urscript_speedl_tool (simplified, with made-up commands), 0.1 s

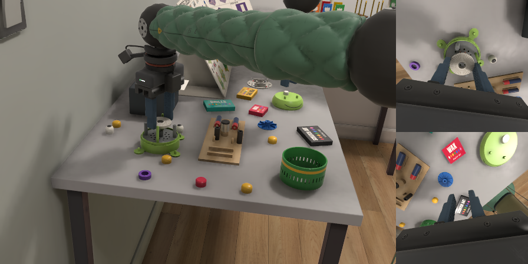R 247 355 1020, 0 100 0, 72 0 70, 28. L -67 408 869, 0 100 0, 58 0 81, 48. Camera 474, 2 45 89, 100 -4 0

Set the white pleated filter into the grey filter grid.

right: speedl(in_tool([0.000, 0.000, 0.000, 0.00, 0.00, 0.00]), a=5)
right: rq_move(190)
left: speedl(in_tool([0.001, 0.004, 0.024, 0.00, 0.00, 0.00]), a=5)
left: rq_move(155)
